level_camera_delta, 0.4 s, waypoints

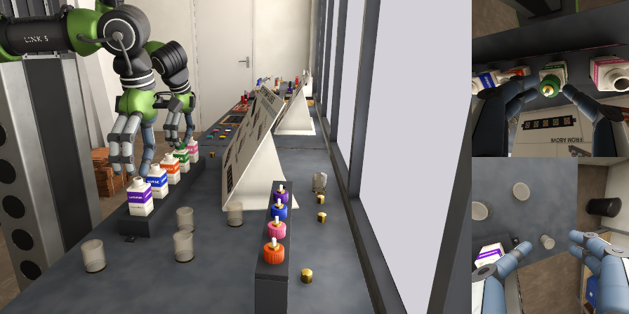R -187 195 541, -7 90 -43, -17 -43 -89, 52, tips 0 -35 145, 12 34 146, -12 34 146. L -169 250 907, -9 98 -20, 42 22 88, 34, tips 0 26 145, 12 -25 146, -12 -25 147. Base. Camera 377, -1 32 95, 100 2 0

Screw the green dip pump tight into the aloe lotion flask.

R499500500501500500501t500501500i500500500m500500500 L498500500501375501501t500500500i500500501m500500500 B499499500
